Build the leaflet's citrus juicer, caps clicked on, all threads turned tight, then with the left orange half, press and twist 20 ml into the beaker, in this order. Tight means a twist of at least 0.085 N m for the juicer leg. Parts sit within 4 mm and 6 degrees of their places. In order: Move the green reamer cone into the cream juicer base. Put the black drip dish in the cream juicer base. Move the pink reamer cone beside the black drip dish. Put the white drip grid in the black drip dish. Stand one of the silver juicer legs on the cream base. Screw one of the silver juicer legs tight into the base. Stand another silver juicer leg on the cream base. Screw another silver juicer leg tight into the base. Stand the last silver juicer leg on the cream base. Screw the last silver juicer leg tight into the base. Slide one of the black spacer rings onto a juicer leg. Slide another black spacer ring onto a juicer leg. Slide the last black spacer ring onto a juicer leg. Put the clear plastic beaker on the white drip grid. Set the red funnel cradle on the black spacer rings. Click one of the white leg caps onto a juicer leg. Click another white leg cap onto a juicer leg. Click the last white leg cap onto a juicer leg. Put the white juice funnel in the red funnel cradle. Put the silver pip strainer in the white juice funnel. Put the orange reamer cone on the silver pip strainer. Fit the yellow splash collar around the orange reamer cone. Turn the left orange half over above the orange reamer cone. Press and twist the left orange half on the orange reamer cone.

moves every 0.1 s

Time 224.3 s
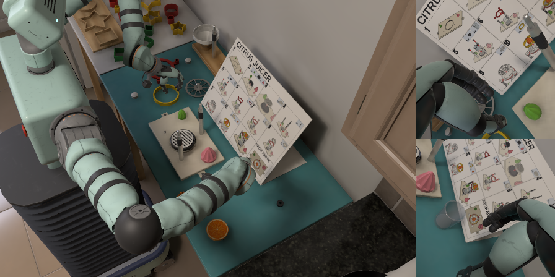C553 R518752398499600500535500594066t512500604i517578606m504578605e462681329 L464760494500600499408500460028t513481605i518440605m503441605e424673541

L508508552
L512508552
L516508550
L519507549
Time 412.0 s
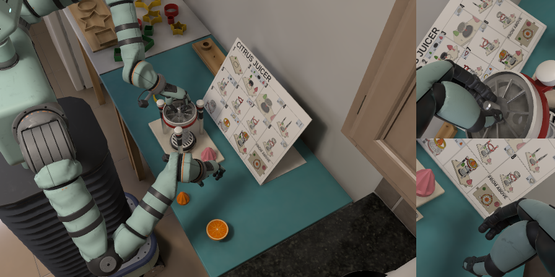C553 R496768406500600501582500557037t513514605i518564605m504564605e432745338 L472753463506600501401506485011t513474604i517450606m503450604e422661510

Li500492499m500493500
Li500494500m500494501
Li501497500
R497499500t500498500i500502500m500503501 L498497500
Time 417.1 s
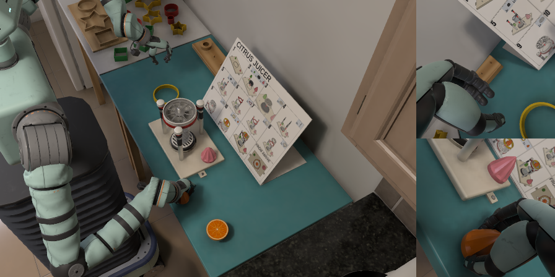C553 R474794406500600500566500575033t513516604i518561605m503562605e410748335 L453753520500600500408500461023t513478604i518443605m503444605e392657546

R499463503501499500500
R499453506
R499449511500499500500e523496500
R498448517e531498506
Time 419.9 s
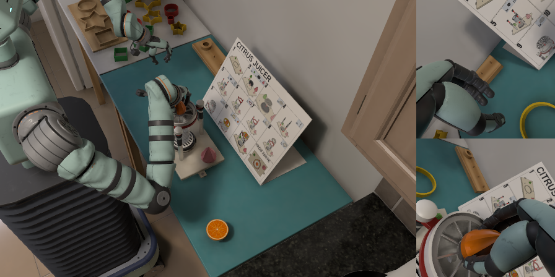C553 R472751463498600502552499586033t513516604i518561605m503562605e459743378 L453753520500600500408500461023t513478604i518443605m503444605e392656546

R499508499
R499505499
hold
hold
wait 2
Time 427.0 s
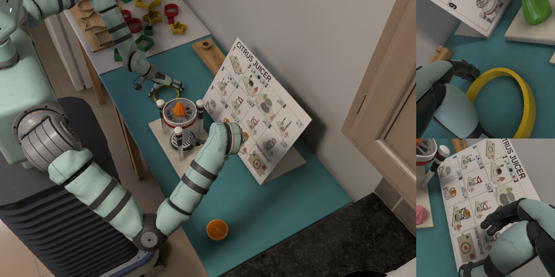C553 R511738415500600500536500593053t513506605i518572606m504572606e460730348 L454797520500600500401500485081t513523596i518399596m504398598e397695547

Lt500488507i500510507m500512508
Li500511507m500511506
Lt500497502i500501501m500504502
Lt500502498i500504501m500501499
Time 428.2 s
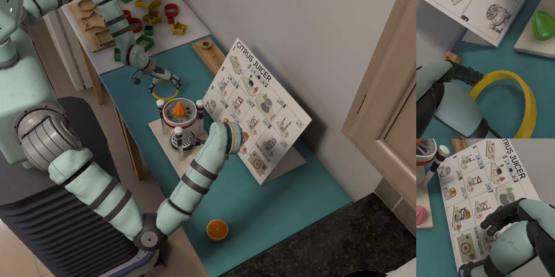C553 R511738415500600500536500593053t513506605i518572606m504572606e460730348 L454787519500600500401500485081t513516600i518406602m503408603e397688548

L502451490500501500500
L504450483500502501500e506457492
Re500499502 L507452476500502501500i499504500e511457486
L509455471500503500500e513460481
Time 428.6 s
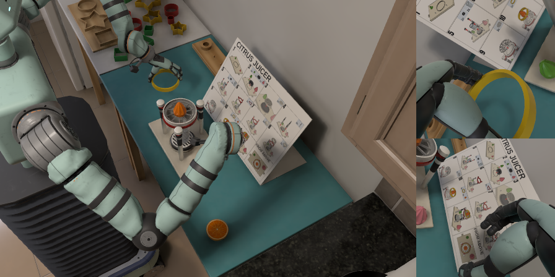C553 R511738415500600500536500593053t513506605i518572606m504572606e460730348 L457766511500600500401500487081t513516600i518406602m503407603e398670546

L510459467500503500500e515465477
L510461464500503501500
L511461463500503500500
L511464462500504500500
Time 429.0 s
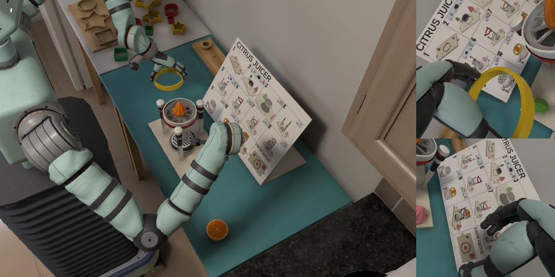C553 R511738414500600500536500593053t513506605i518572606m504572606e460730348 L462750495500600500400500492081t513515601i517406601m503407603e404655535

L511465461500504500500
L512468459500504500500e512473464
L512471458500504500500t498496501i501505502e511475461
L513476456499504500500e512483461
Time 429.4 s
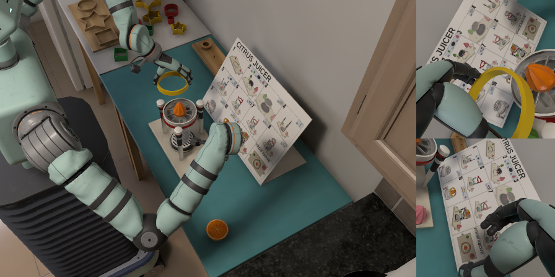C553 R511738414500600500536500593053t513506605i518572606m504572606e460730348 L468737477500600500400500498081t513515601i518406601m504407603e409643520

L513486456499504500500e514493464
L510510465500503500500e520512473
L507531476500502499500e524530483
L503534489499501499500
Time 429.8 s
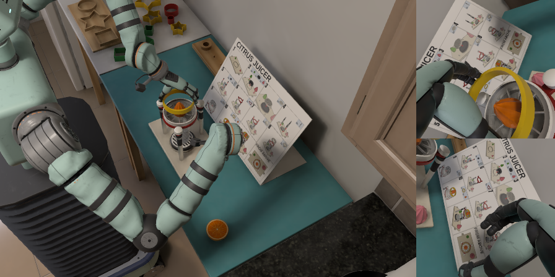C553 R511738414500600501536500593053t513506605i518572606m504572606e460730348 L472744462500600501400500502081t513515601i518406601m504407603e417646507

L500527497
L498514501
hold
L498499500
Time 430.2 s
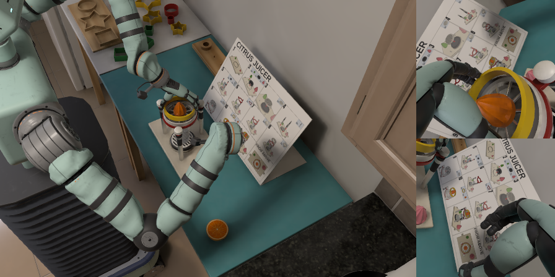C553 R511738415500600500536500593053t513506605i518572606m504572606e460730348 L472749462500600500400500502081t513515601i518406601m504407603e420653508

hold
hold
L498499501503500499500
L498500501505500499500
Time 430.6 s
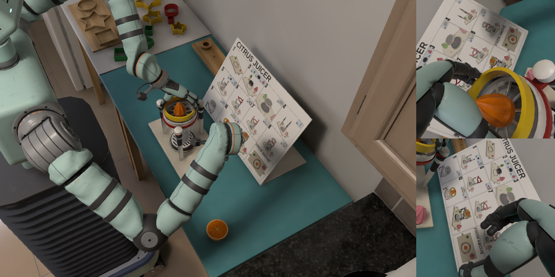C553 R511738414500600500536500593053t513506605i518572606m504572606e460730348 L472750462501600503400501502081t513515601i518406601m504407603e420653507

L498500501505500499500
L497500501505500499500t499496501i499504502m500506502
L497503500503500499500
L498505500
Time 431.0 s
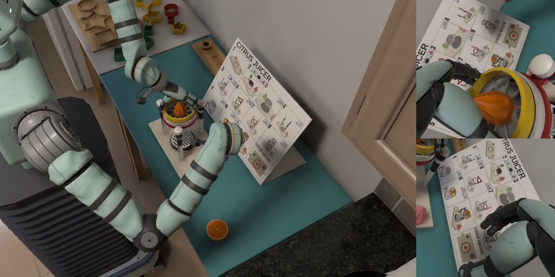C553 R511738414500600501536500593053t513506605i518572606m504572606e460730348 L472751462502600508400502502081t513515601i518405601m504407604e421653504

L499505501
L499505501
hold
hold
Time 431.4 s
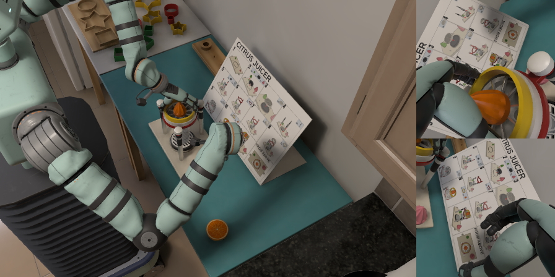C553 R511738414500600501536500593053t513506605i518572606m504572606e460730348 L472752463502600508400502502081t512515601i517405601m504407604e422655504

hold
L499498501
L498494501
L499491500
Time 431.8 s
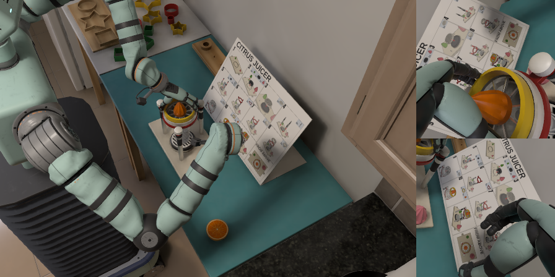C553 R511738415500600501536500593053t513506605i518572606m504572606e460730348 L472751463502600508400502502081t512515601i517405601m504407604e422654504

L499490500
L498493500
L498496500
hold
hold
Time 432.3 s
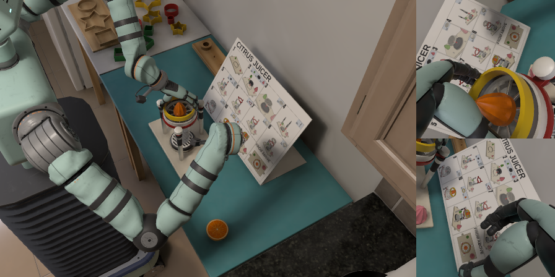C553 R511738414500600501536500593053t513506605i518572606m504572606e460730348 L472749462502600508400502502081t512515601i517405601m504407604e421652504

hold
hold
hold
L498498501
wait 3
L498501501501500499500
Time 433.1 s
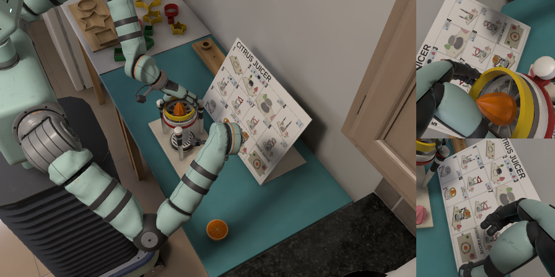C553 R511738414500600501536500593053t513506605i518572606m504572606e460730348 L472749463502600508400502502081t512515601i517405601m504407604e421652504

L498503500503500498500
L498504500
L498505500
L498505501
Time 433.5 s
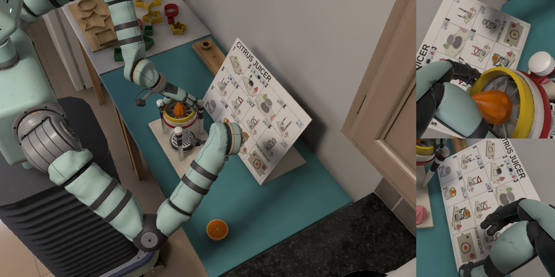C553 R511738414500600501536500593053t513506605i518572606m504572606e460730348 L472752463503599511400503502081t512515601i517405601m504407604e422654503

L498505501
Le501501498
Lt501496501i501504501
hold
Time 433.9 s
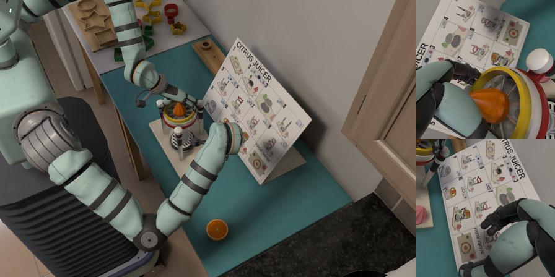C553 R511738414500600501536500593053t513506605i518572606m504572606e460730348 L472753463503599511400503502081t513515600i518405601m504407604e422655503

hold
Lt499496501i500503501m499505500
Lt499499500i500501500m500502500
Lt500501500i500499500m500499500
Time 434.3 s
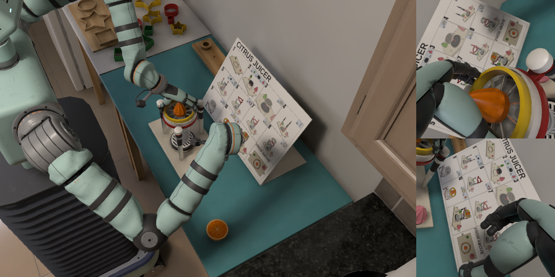C553 R511738414500600501536500593053t513506605i518572606m504572606e460730348 L472753463503599511400503502081t513516600i518405600m504406603e422655503

Lt500502499i500499499
Lt500502499i500498499m500498499
Lt501502498i500497498m500498498
Lt500505497i500494496m500492494
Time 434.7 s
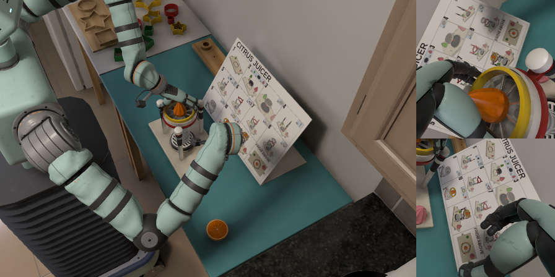C553 R511738414500600501536500593053t513506605i518572606m504572606e460730348 L472753463503599511400503502081t513519599i518402599m504404602e422655503

Li500496497m500492494
Li500498499m500495497
Lm500499499
R498499499t500497500i500504500m500503500 L499497501t500501499
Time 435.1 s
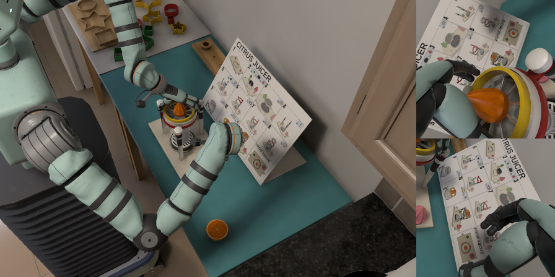C553 R511738414500600501536500593054t513506605i518572606m504572606e460730348 L472753463503599511400503502081t513522597i518399597m504397597e422655503

R496507492500502500500t500492500i500509500m500509500 L498489503
R494517484500505500500t500487499i499511500m500514499 L496481508499499500500
R492527475500507500500e472519489 L491481523499495500500
R491533468500508500500i500505499e465523488 L486485539498491501500
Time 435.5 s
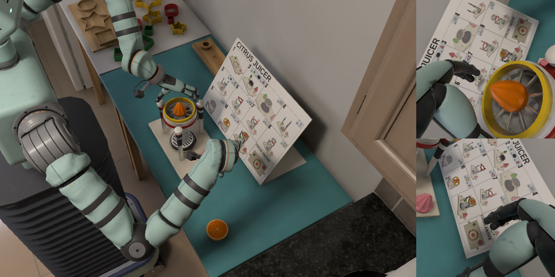C553 R509747406500600501543499590078t513494604i517584606m504585605e452735344 L470746470503599510400503497081t513523596i518399597m504398597e419650507

R490537466499509500500t500498500m500502500e461523489 L483490547497490501500
R490538466499510500500e461521491 L483495549497490501500
R491538466499510500500i500501500e461518494 L483498549498490501500
R491538465499509500500e462516497 L483501549498490500500
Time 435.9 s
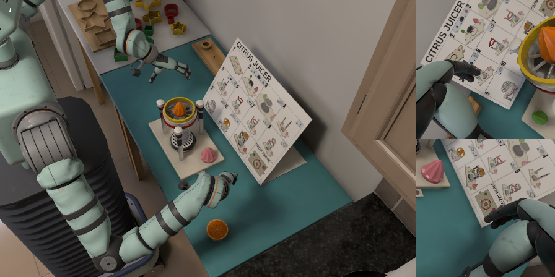C553 R505765390499600501556500583081t513493604i518586605m504586605e435745340 L463745491501600505402502482081t513523596i518399597m504398597e410646522

R490538465499509500500e464514499 L484504548498489500500
R491536467499509500500e467512501 L484508547498490501500e477511534
R493530474500507500500e476509503 L484510546498490501500e474517536
R494522484500504500500 L485512544498491500500e473521535
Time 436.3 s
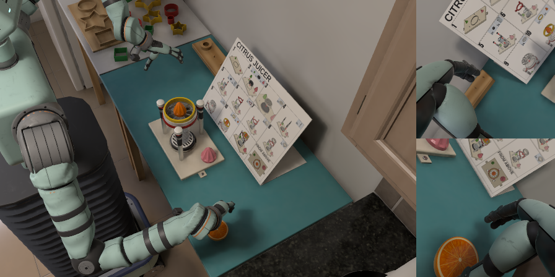C553 R502780377499600502565499576081t513493604i518586605m504586605e421750340 L456749511500600502406500467081t513523596i518399597m504398597e399651538

R496511492499502499500 L487511536498493500500e476520528
L491508525499495500500e483514518
R500499500 L495504513500497500500e492506508
R500499500
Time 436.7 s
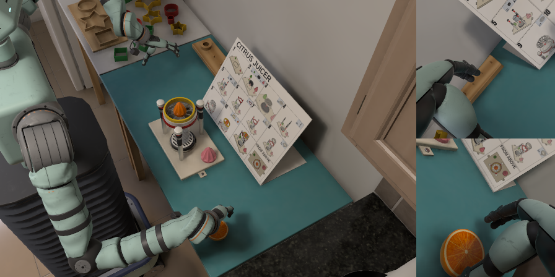C553 R502782376500600501566500575081t513493604i518586605m504586605e419751341 L453752521500600500408500461081t513523596i518399597m504398597e391657547

L499498499
hold
hold
hold
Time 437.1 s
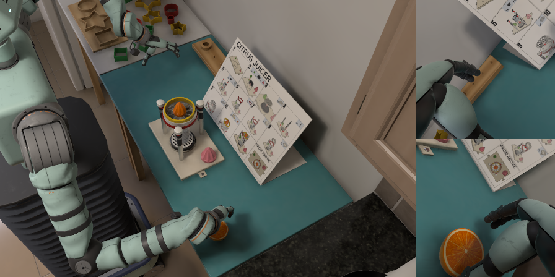C553 R502782376500600501566500575081t513493604i518586605m504586605e419751341 L453752520500600500408500461081t513523596i518399597m504398597e391657547

hold
R499498501
hold
R499498500
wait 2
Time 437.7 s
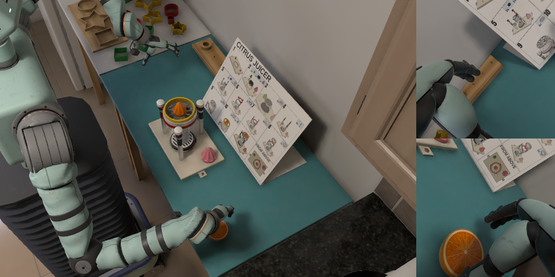C553 R502782376500600501566500575081t513493604i518586605m504586605e419751341 L453752520500600500408500461081t513523596i518399597m504398597e391657547

R499505500
R498512499499501500500
R498514499
R498513500500500500500
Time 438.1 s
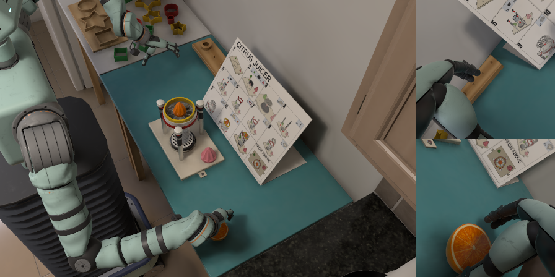C553 R502787376500600500566500575081t513493604i518586605m504586605e418752342 L453752520500600500408500461081t513523596i518399597m504398597e391657547

R499512501
R499510500
R499505500
hold
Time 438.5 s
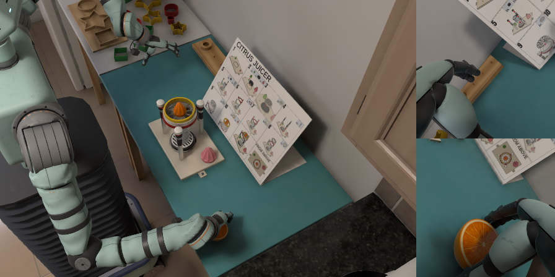C553 R501791376500600500566500575081t513493604i518586605m504586605e417753344 L453752520500600500408500461081t513523596i518399597m504398597e391657547

R499498500
Rt500504500i500496500m500497500
Rt500510500i500490500m500491500
Rt500513500i500487500m500488500
Rt500512500i500488500m500488500
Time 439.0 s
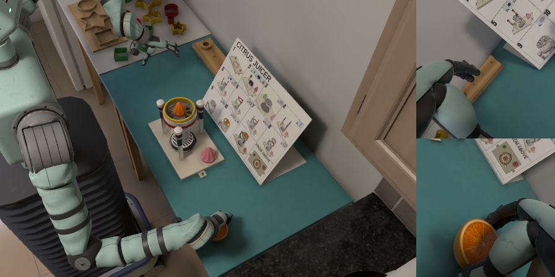C553 R501791376500600500566500575061t513503604i518575605m504577605e417753344 L453752520500600500408500461081t513523596i518399597m504398597e391657547

Rt500502500i500499500m500490500
Rt500506500i500497500m500501500
Rt500512500i500494500m500501500
Rt500517500i500491500m500499500
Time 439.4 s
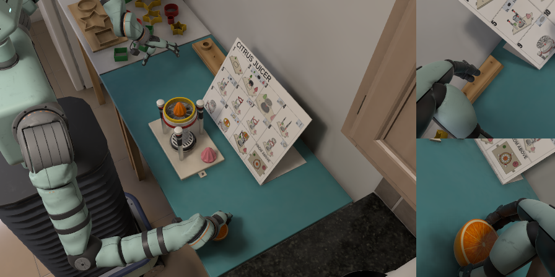C553 R501791376500600500566500575058t513504604i518574605m503576605e417753344 L453752520500600500408500461081t513523596i518399597m504398597e391657547

R499496500m500496500
R499486500t501515499i499489500m500494499
R499474501e505495494
R498461504502500503500e511491489
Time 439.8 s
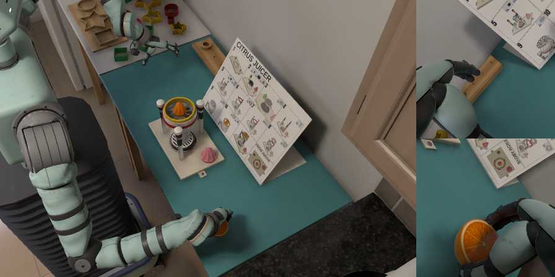C553 R501783376499600501566500575056t513506605i518574605m503575605e418752342 L453752520500600500408500461081t513523596i518399597m504398597e391657547

R497452510505500506500e518486484
R496454517508500509500
R494459522510499512500
R493465524511499514500
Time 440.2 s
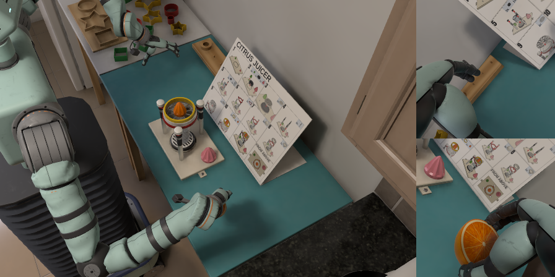C553 R499765385485598512566501575056t513506604i518573605m503575605e427745336 L453752520500600500408500461081t513523596i518399597m504398597e391657547

R493469525512500514500
R493472525513500515500
R493472525513499515500e520491502
R493472526513499514500
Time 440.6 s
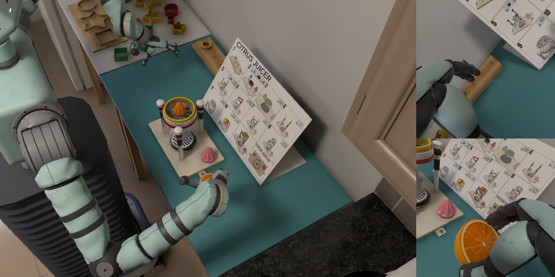C553 R496753396464589529565501576056t513506604i518573605m503575605e436739334 L453752520500600500408500461081t513523596i518399597m504398597e391657547

R493473526512500514500 L499498499500500499500t500498502i499503502m500502502
R493474526512500515500 L501491493498502496500t500492505i499509505m500508505
R493474526513500515500 L504482485496504492500t500488507i500513507m500512507
R493475526513500514500 L506475478495505488500i500512506m500512506
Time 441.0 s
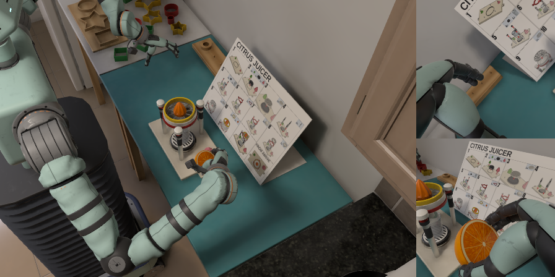C553 R493742408447572544565502576056t513506604i518573605m503575605e442736335 L455747515508600496407506465081t513515601i518409603m504407603e389657548

R493477525512500514500e511503512 L507471474494506485500t500493503i500504502m500505502
R492478525512500514500e510505514 L507469472493507484500t500494502i500502501m500504501
R492478526512500514500e508505514 L507470473493507484500i500501501m500503501
R493479526512500514500e507506516 L507471474493507484500m500503501
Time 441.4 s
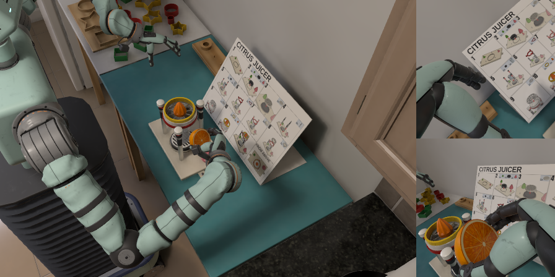C553 R490732420433550555564502577056t513506604i518573605m503575605e447738341 L459734503530594485407525473081t513507604i518412605m504413605e385658551

R493479526512500514500 L506472474493507484500t500501500i500499500m500501500
R492480526512500514500 L505473474493507484500t500501500i500502501m500501500
R492481526512500513500 L504474475493507484500e499511504
R491482526512500513500 L504475476493507484500t500499500
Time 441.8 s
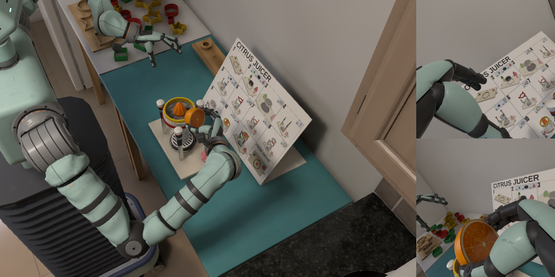C553 R487723431425525561563502577056t512506604i518573605m503575605e449741348 L463723491549583473413544479081t512508604i518414605m504414605e384662553

R491482526512500514500 L504475476493507484500
R492483526512500514500 L503476476493507485500
R492483526512500514500 L502477476493507484500e501529506
R491483526512500514500 L501478477493508484500e500539506
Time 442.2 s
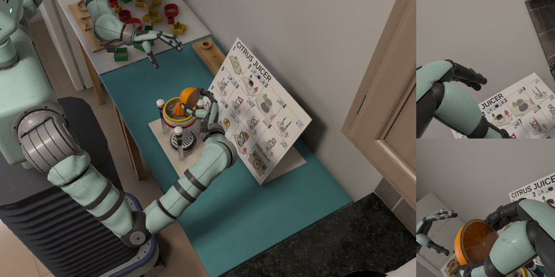C553 R484715443422497563563501578056t512506604i517573605m503575605e448746357 L465712480562567460423561482081t512507604i518414605m504414605e385671554

R491484527512500514500 L501478478493508484500e501542503
R491484527512500514500 L502478479493507484500e503538501
R490484526512500514500 L501479479493507484500e504539498
R491485523511500512500 L500482481493506485500e505537495
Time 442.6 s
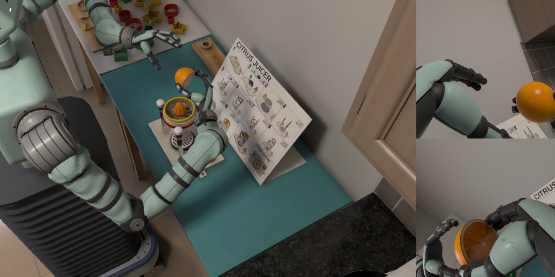C553 R480708455425470559562500578056t512506604i517573605m503575605e444752369 L466702471570547447436575483081t512507604i518414605m504414605e386686555

R493488519509500510500 L500485485494505488500e505528494
R496493510505500506500 L500491491497503493500
R498496503
L499499498
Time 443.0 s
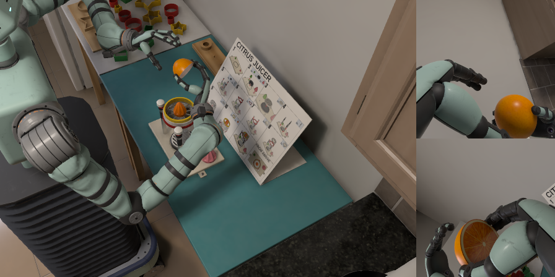C553 R479705459428461557562500578056t512506604i518573605m503575605e442754376 L466699468572539443442580482081t512507604i518414605m504414605e387693554

hold
hold
R499499499
L499499499
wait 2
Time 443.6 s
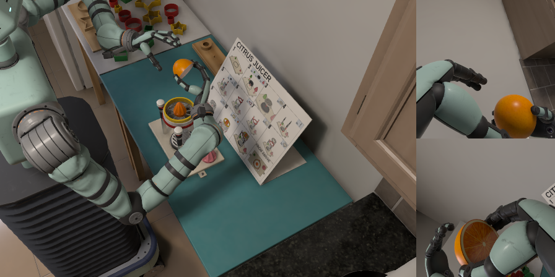C553 R479705459428461557562500578056t512506604i517573605m503575605e442754375 L467700468572539443442580482081t512507604i518414605m504414605e387694553

L505501496499500499500
L510504492e509515493
L512505491499500499500e509520491
L511504492e509516491
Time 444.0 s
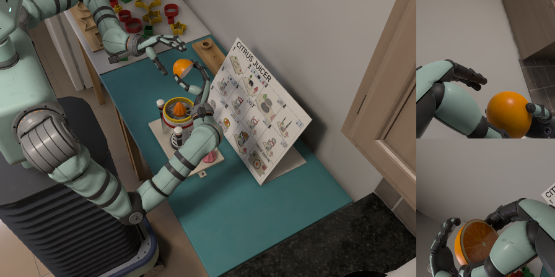C553 R479705459428461557562500578056t512506604i517573605m503575605e442754375 L471702465572537442443580481081t512507604i518414605m504414605e390699551

L509504492
L508504492
L507503493
L506502494
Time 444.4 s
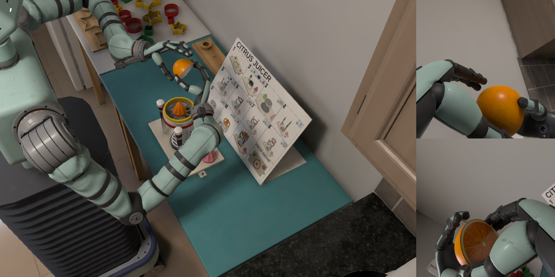C553 R479705459428461557562500578056t512506604i518573605m503575605e442754375 L475704462573537442443580481081t512507604i518414605m504414605e394703547

L503501496
L500499498
hold
L499498500t500495501i500501500m500502500
Lt500489501i500507500m500508500
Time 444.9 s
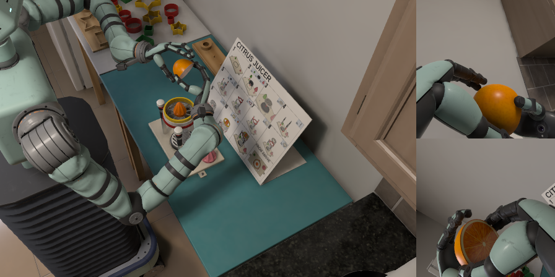C553 R479705459428461557562500578056t512506604i518573605m503575605e442754375 L476704461573537442443580481079t513507604i518415606m504414605e396703546

Lt500487501i500511500m500511500
Lt500489500i500510500m500512500
Lt500491500i500510500m500511500
Lt500499500i500499500m500498500
